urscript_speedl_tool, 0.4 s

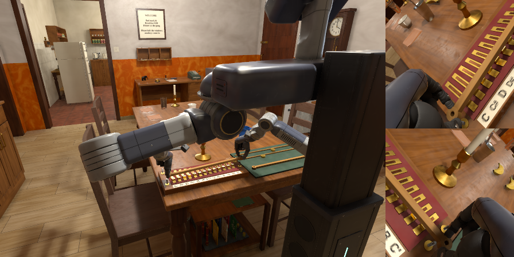R 236 526 965, 0 100 0, -64 0 76, 7, tips 16 31 124, 16 61 125, 7 45 63, -10 43 56, -22 42 51. L -114 528 819, 0 100 0, -5 0 -100, 6, tips 16 -32 124, 15 -62 125, 7 -45 63, -10 -43 56, -22 -42 50. Base. Camera 1375, -1 36 93, 100 1 0

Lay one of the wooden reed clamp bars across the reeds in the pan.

speedl(in_tool([0.018, 0.004, 0.010, 0.01, 0.00, 0.02]), a=5) # right
rq_move(255) # right
set_thumb([0.000, 0.000, 0.000]) # right
set_index([0.000, 0.000, 0.000]) # right
set_middle([0.000, 0.000, 0.000]) # right
set_ring([0.000, 0.000, 0.000]) # right
set_little([0.000, 0.000, 0.000]) # right
speedl(in_tool([-0.019, 0.006, 0.009, 0.00, 0.00, 0.02]), a=5) # left
rq_move(255) # left
set_thumb([0.000, 0.000, 0.000]) # left
set_index([0.000, 0.000, 0.000]) # left
set_middle([0.000, 0.000, 0.000]) # left
set_ring([0.000, 0.000, 0.000]) # left
set_little([0.000, 0.000, 0.000]) # left
set_base([0.000, 0.000, 0.000])
